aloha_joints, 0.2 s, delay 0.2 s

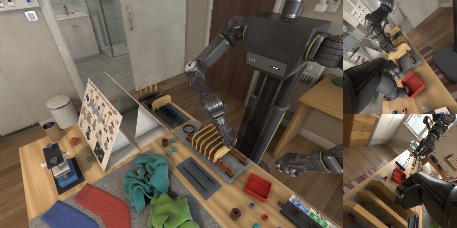R joints 49 16 -73 89 71 -57 -32, 406 97 113, 0 4 -100, -4 100 4, 3, tips 13 30 104, 19 46 105, 5 46 106, -8 36 47, -17 33 46. L joints 94 81 -122 105 124 -47 -77, 375 329 160, 1 0 -100, -21 98 0, 24, tips 13 -21 104, 20 -58 106, 5 -57 105, -8 -34 55, -18 -32 50. Torso joints 817. Base. Camera 907 366 734, -45 -62 -65, -80 60 -2
[1.641, 1.414, -2.127, 1.833, 2.157, -0.819, -1.337, 0.30, 0.013, -0.021, 0.104, 0.020, -0.058, 0.106, 0.005, -0.057, 0.105, -0.008, -0.034, 0.055, -0.018, -0.032, 0.050, 0.860, 0.272, -1.276, 1.545, 1.243, -1.003, -0.553, 0.04, 0.013, 0.030, 0.104, 0.019, 0.046, 0.105, 0.005, 0.046, 0.106, -0.008, 0.036, 0.047, -0.017, 0.033, 0.046, 0.817, 0.000, 0.000, 0.000]

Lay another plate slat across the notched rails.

[1.641, 1.414, -2.127, 1.833, 2.159, -0.818, -1.338, 0.30, 0.013, -0.021, 0.104, 0.020, -0.058, 0.106, 0.005, -0.057, 0.105, -0.008, -0.034, 0.055, -0.017, -0.032, 0.050, 0.822, 0.286, -1.282, 1.537, 1.228, -0.945, -0.594, 0.00, 0.015, 0.045, 0.098, 0.018, 0.038, 0.102, 0.005, 0.038, 0.102, -0.009, 0.036, 0.047, -0.017, 0.034, 0.046, 0.817, 0.000, 0.000, 0.000]
